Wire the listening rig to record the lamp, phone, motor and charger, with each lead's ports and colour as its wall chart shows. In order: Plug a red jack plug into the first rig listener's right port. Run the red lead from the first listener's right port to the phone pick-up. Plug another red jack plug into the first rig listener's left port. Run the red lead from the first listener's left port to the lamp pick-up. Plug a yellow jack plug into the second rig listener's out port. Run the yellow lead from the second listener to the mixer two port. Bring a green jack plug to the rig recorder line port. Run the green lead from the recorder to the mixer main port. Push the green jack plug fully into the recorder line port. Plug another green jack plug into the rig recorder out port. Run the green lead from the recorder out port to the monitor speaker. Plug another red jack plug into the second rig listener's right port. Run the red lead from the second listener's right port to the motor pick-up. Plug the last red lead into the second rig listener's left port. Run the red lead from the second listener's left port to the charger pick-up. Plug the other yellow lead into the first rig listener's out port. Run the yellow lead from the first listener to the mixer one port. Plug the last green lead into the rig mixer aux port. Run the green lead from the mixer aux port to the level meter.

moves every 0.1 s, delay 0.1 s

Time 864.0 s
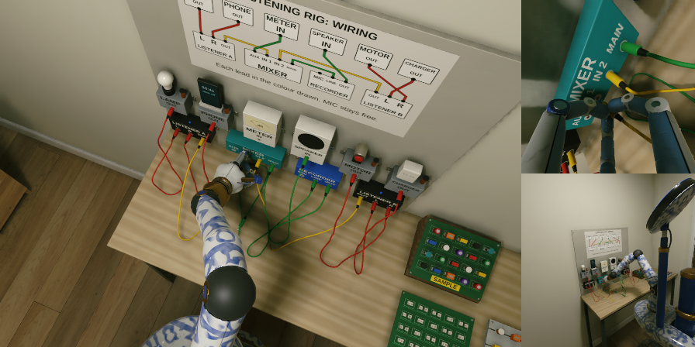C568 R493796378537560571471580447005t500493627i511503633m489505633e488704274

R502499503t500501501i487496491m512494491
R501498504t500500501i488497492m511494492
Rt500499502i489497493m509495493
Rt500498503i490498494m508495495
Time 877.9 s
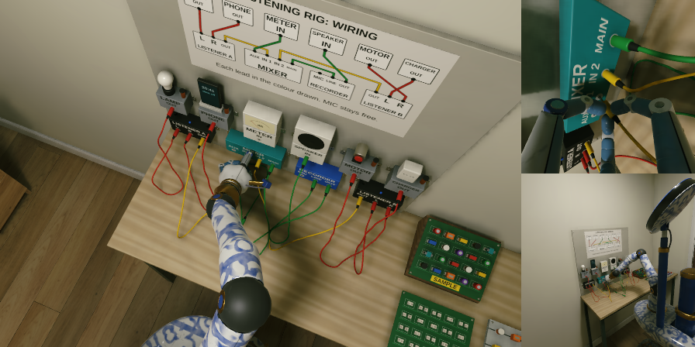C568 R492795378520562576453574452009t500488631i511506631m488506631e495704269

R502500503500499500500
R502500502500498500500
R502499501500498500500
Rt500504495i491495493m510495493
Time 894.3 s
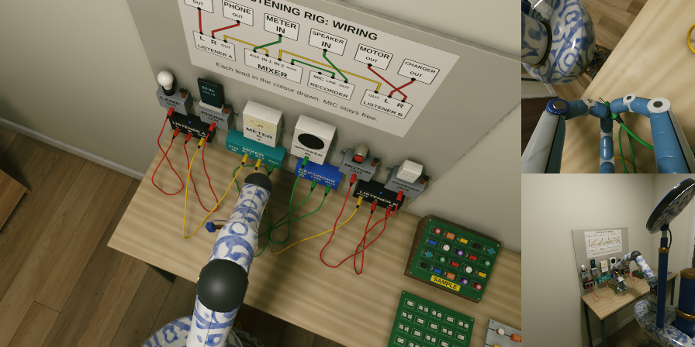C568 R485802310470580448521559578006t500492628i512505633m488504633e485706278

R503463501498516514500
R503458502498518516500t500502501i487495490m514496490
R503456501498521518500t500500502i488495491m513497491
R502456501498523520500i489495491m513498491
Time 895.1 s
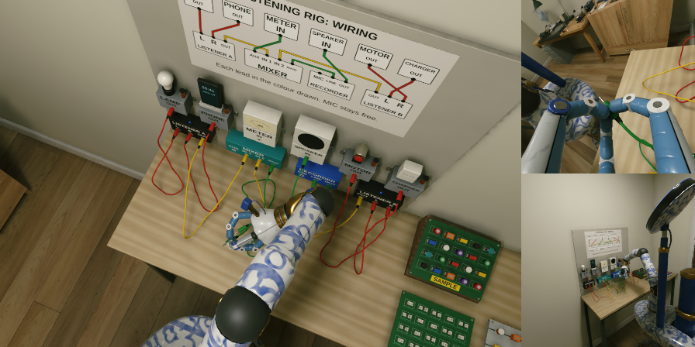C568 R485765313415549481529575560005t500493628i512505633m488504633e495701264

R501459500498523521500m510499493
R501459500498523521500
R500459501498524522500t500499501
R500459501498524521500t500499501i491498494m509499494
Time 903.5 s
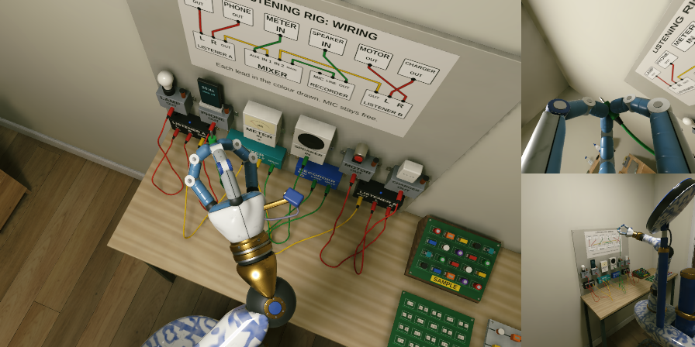C568 R486644321467463587487593535006t500492629i512505633m489504633e448689214

hold
hold
Rm513498491
Rt500499501i488496491
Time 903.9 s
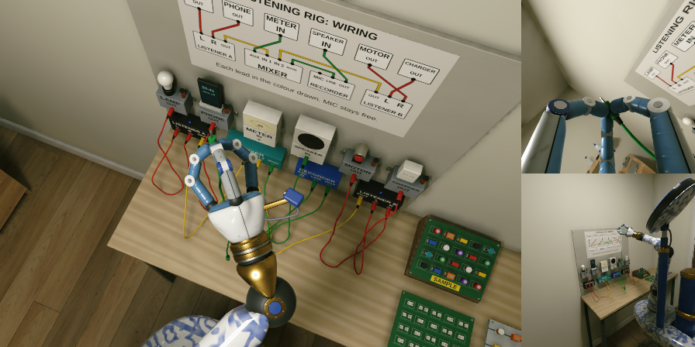C568 R486644321467463587487593535006t500492629i512505633m489505633e448689214

Rt500499502m512499492
Ri489497492
hold
hold
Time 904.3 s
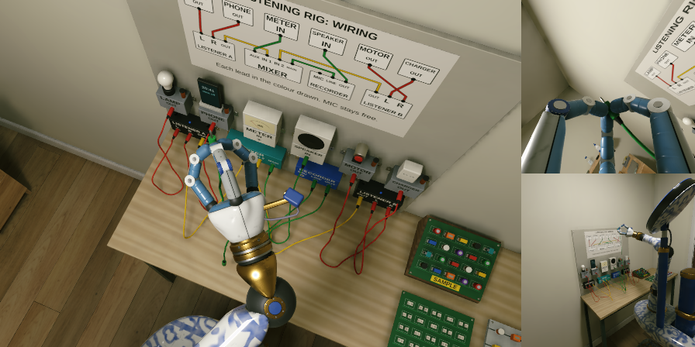C568 R486644321467463587487593535007t500491630i512505633m489505633e448689214

Rm511499493
Ri489497492
Rm510499493
Ri490497493
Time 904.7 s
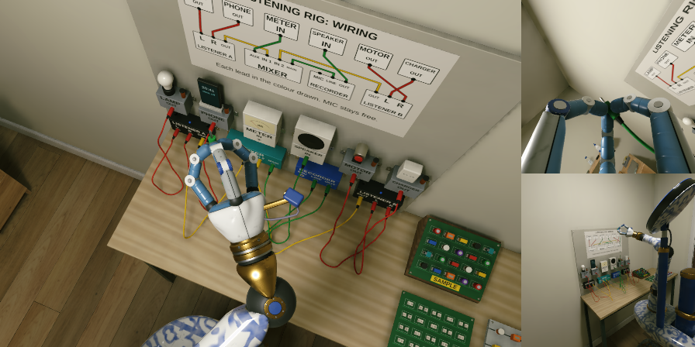C568 R486644321467463587487593535007t500491631i512505633m489505633e448689214

Rt500499500m509499494
hold
hold
Rt500501500i488497492m510498493
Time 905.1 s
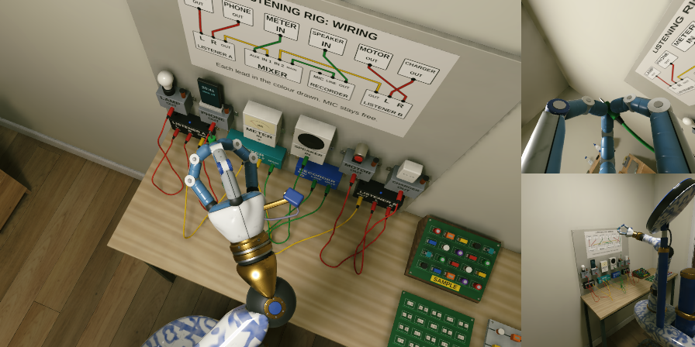C568 R486644321467463587487593535008t500490631i512505633m489505633e448689214

Rt500504498i486496490m513497491
hold
Rm513496491
hold
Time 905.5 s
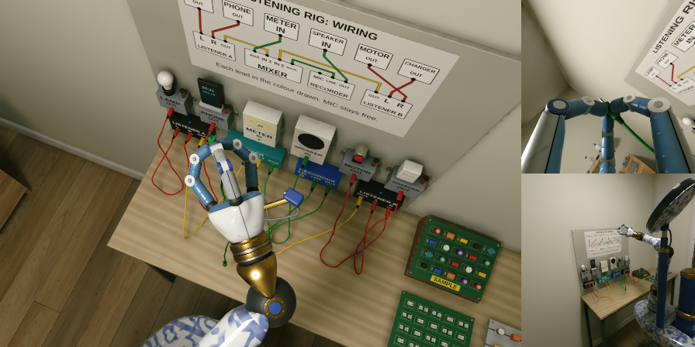C568 R486644321467463587487593535007t500491630i512505633m489505633e448689214

Rt500502500
Rt500501500
Ri487497491m512497491
hold
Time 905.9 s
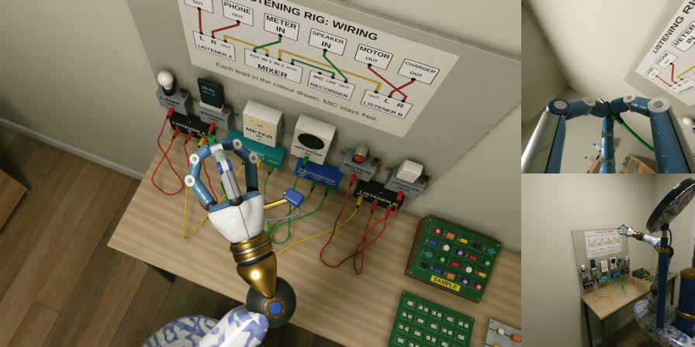C568 R486644321467463587487593535006t500492629i512505633m489505633e448689214

Rt500500501m512497492
hold
hold
Rm511497492
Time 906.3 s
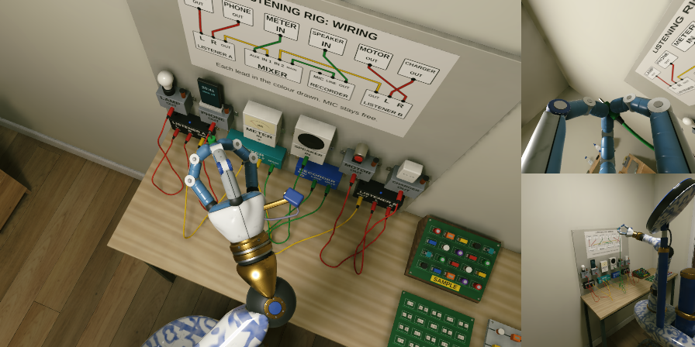C568 R486644321467463587487593535006t500492629i512505633m489505633e448689214

Ri488498492
Rt500499501
hold
hold
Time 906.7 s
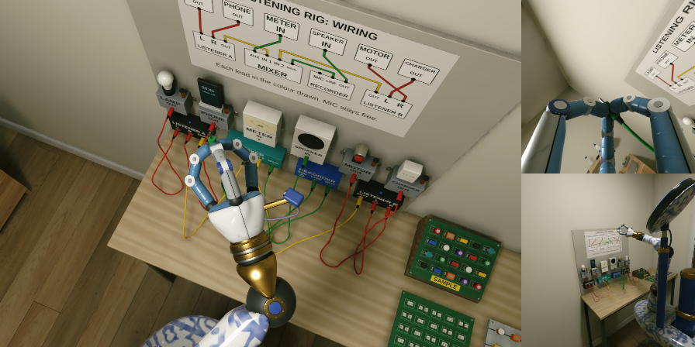C568 R486644321467463587487593535006t500492629i512505633m489505633e448689214

Ri487498492
Rt500501500i487498491m511497492
hold
hold
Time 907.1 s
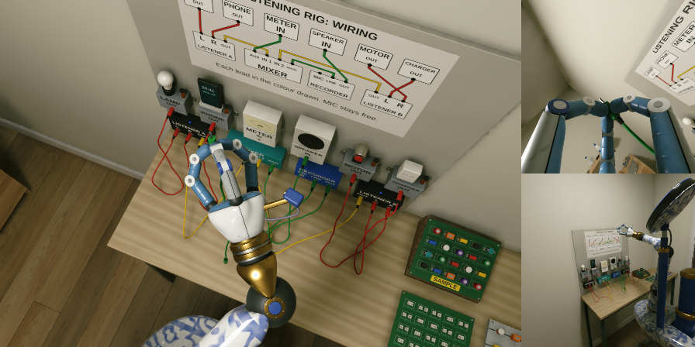C568 R486644321467463587487593535007t500491630i512505633m489505633e448689214

hold
hold
Ri487498492
hold
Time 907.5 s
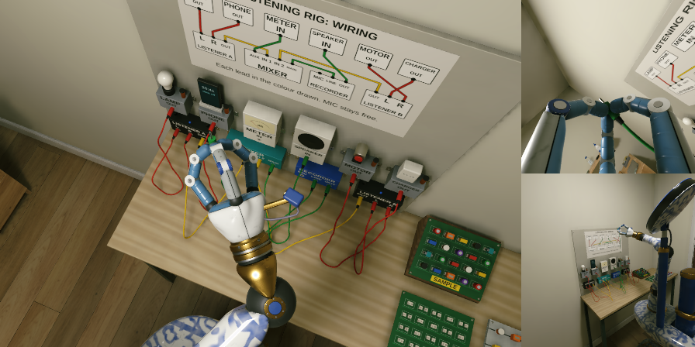C568 R486644321467463587487593535006t500492630i512505633m489505633e448689214

R500501500
R500509500
R500519500
R500525500
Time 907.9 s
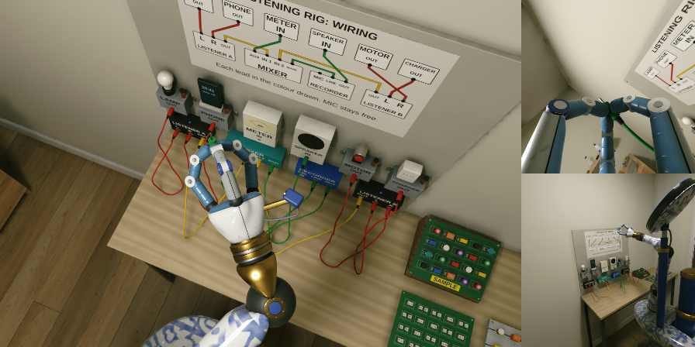C568 R486646321467463587486593535006t500492630i512505633m489505633e448689214

R500528500i488499492
R501529499e495501499
R501528499500500500500e495501500
R501523499m511497493
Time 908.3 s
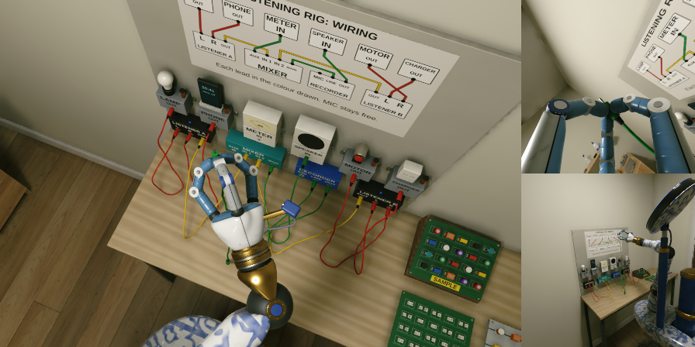C568 R486658320467462586486593535006t500492630i512505632m489505633e446690212

R501516498i488499493
R502509495499501500500
R504503492499502500500
R506499489500503500500
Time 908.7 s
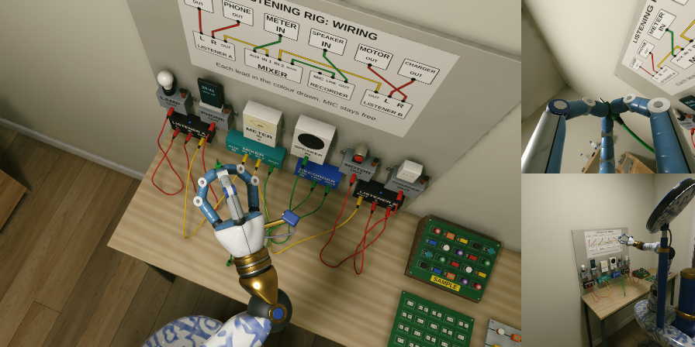C568 R487666319468462587487593535006t500492630i512505633m489505633e445690211

R508496486500504500500
R511495482500505499500t500500501e496504487
R514494479500506499500e496504485
R517495477500507500500m510497493e495506484
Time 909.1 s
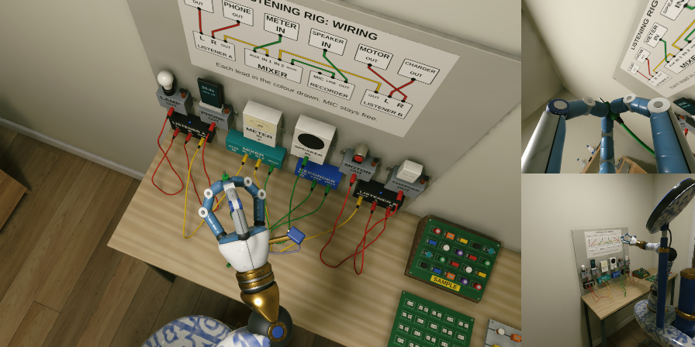C568 R490665313473462589489593536006t500492630i512505633m489505633e442692208

R517496477500508500500i489499493e493507484
R517496478500509500500t500499500e490506489
R516497479499509500500
R514498482499508500500
